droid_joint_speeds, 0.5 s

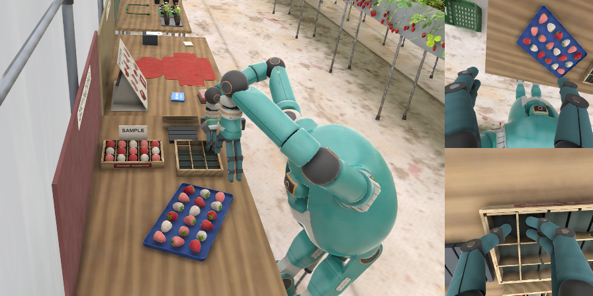R joints 93 131 -84 124 108 -69 -68, 309 -488 35, 0 4 -100, 18 98 4, 24, tips 0 -21 145, 12 20 147, -12 20 147. L joints 148 58 -79 75 -59 115 -33, 484 140 355, 0 0 -100, 0 -100 0, 126, tips 0 75 145, 12 -74 147, -12 -74 147. Torso joints 395. Camera 905 1157 1027, -32 -81 -50, -94 32 8

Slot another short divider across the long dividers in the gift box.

[0.04, 0.05, 0.15, -0.12, 0.12, -0.22, -0.11, 0.80, 0.000, 0.000, 0.000, 0.000, 0.000, 0.000, 0.000, 0.000, 0.000, 0.00, 0.00, 0.00, 0.00, 0.00, 0.00, 0.00, 0.00, 0.000, 0.000, 0.000, 0.000, 0.000, 0.000, 0.000, 0.000, 0.000, 0.000]
